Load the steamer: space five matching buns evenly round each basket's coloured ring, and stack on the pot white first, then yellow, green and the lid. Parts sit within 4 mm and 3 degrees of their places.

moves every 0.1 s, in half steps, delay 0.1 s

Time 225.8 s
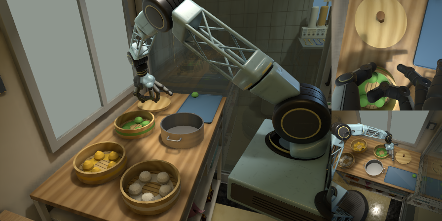C527 R466633555508596525598497479055t500460676i530626656m500539678r470475619e499509445

R588500578508500497500
R587500576509500500500
R587500576509500500500
R588500577507500499500
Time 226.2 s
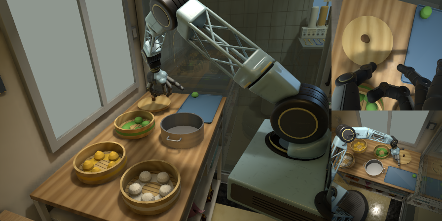C527 R484633571509595530598497479055t500460676i530626656m500539678r470475619e505509454

R587500576508500497500
R587500576508500497500
R587500576509500500500
R587500576509500500500e543508552
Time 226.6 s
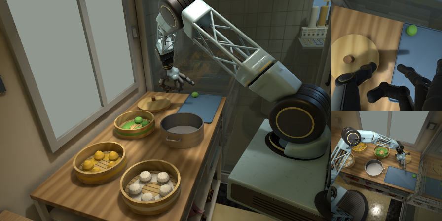C527 R501633587511593535598497479055t500460676i530626656m500539678r470475619e511510463

R588502577509500500500e543510552
R587504576508500497500e541516551
R585506575508500497500
R584512572507500499500
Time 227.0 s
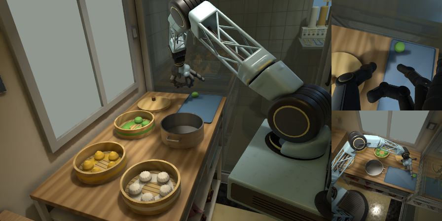C527 R519634602512591539598497479055t500460676i530626656m500539678r470475619e520513474

R581522569509500500500
R572534560509500500500
R547538543507500499500
R525538522
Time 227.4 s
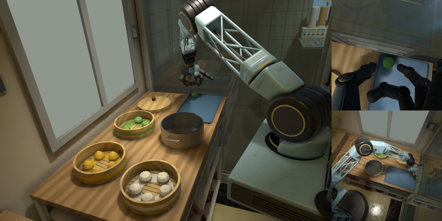C527 R534639616512589544598497478055t500460676i530626656m500539678r470475619e528519484

R508522508
hold
R501500498
hold
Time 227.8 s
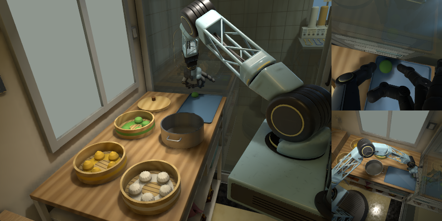C527 R536643618513589545598497478055t500460676i530626656m500539678r470475619e529522488

R498500499
hold
hold
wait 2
R504512500
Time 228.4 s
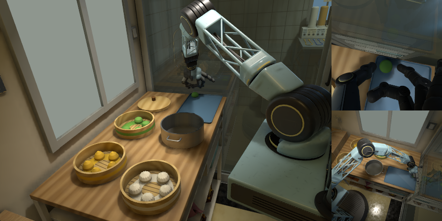C527 R536643618513588545598497478055t500460676i530626656m500539678r470475619e529522488

R506528501
R509544500
R504546500
R503536499
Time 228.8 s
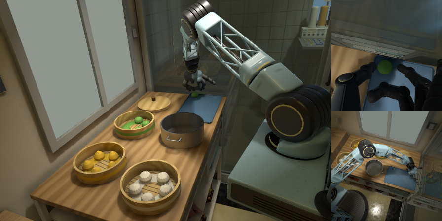C527 R537649618513589545598497478055t500460676i530626656m500539678r470475619e529525489

R500524500
R508510497
R515506496
R514504498
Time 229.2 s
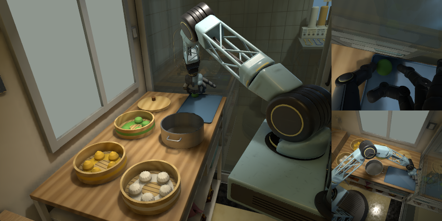C527 R538653618513588545598497478055t500460676i530626656m500539678r470475619e529528491

R505506498
R498508499
R496510500
R497508501
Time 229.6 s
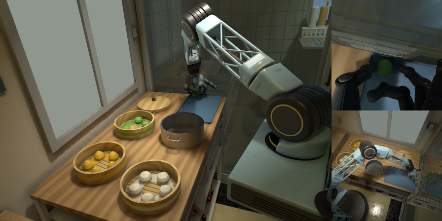C527 R539655617513588545598497478055t500460676i530626656m500539678r470475619e530528491

R497506501
R500502500
R500502500
hold
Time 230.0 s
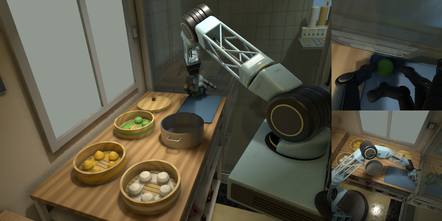C527 R539656618513588545598497478055t500460676i530626656m500539678r470475619e529529492

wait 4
R502500501
hold
hold
hold
Rt500505500m500495501
hold
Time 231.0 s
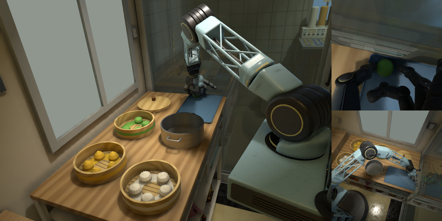C527 R539656618513588545598497478055t500460676i530626656m500538678r470475619e529529492

Rm500495501
Rm500494500
Rm500493500
Rm500493499
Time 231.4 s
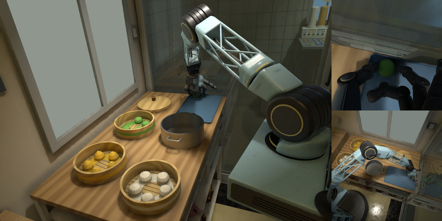C527 R539656618513588545598497478044t500465676i530626656m500532679r470475619e529529492

Rm500493499
Rt500501499m500492498
Rm500491498
Rt500503498
Rt500505498m500492498
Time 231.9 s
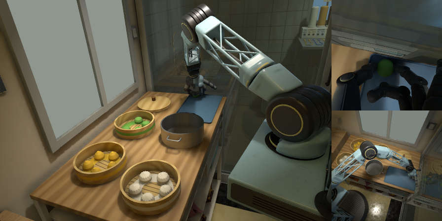C527 R539656618513588545598497478040t500463676i530626656m500526679r470475619e529529492

Rt500508498m500492498
Rt500509498
R500488496
R497468492
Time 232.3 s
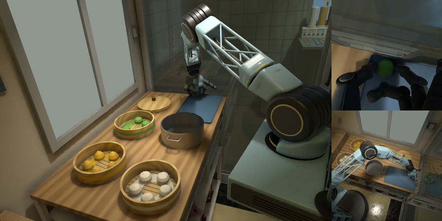C527 R539656618513588545598497478039t500464675i530626656m500527679r470475619e529529492

R488442484502496501500
R474420475500486500500
R455414463500476500500
R439426451500472500500
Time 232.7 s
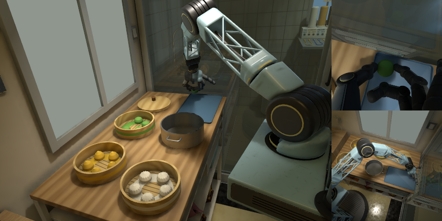C527 R536644614510588546599497484039t500465675i530626656m500527679r470475619e530520487

R422450439500472500500
R415468436498472499500
R412482432498470499500e506454461
R413490430498470499500e508458466
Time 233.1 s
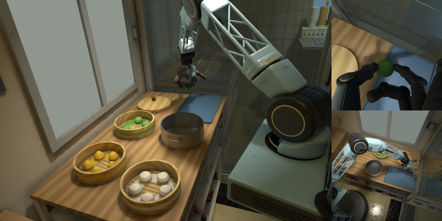C527 R520634602501588547600497505039t500465675i530626656m500527679r470475619e531507477

R414496429500472500500
R411498430499472502500
R411500430499472502500
R413498431497472501500
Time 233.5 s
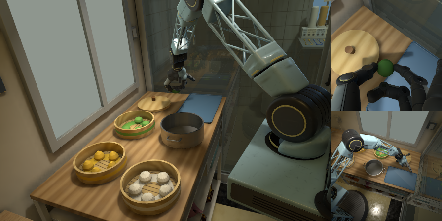C527 R502633587491588547597497525039t500465675i530626656m500527679r470475619e532499470

R411500430498472499500
R411500430500472500500
R412500428499470502500
R413498431499470502500
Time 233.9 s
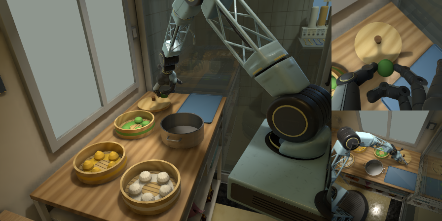C527 R483633573482588544590496543039t500465675i530626656m500527679r470475619e531495465

R415500431500472500500
R411502430500472500500
R409498429499472502500
R413498431497472501500
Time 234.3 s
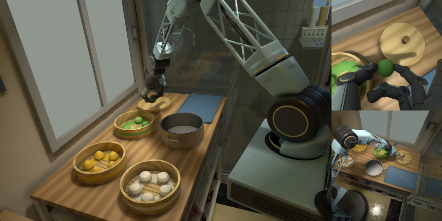C527 R465633558474588540579496561039t500465675i530626656m500527679r470475619e529493461

R413500430497472501500
R411500430500470500500e496502498
R413500431500470500500
R413506430499472502500
